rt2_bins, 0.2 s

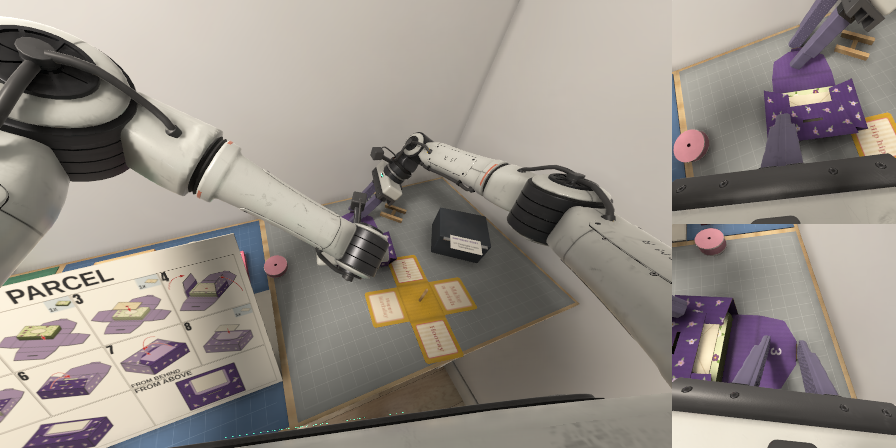R 624 -114 870, 1 58 -82, 99 -11 -7, 45. L 469 -66 903, 58 -2 -82, -3 -100 0, 0. Base. Camera 147 -8 1365, 66 -7 -74, -11 -99 0

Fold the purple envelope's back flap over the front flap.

0 128 128 128 128 129 127 167 128 128 128 128 128 128 255 128 128 128
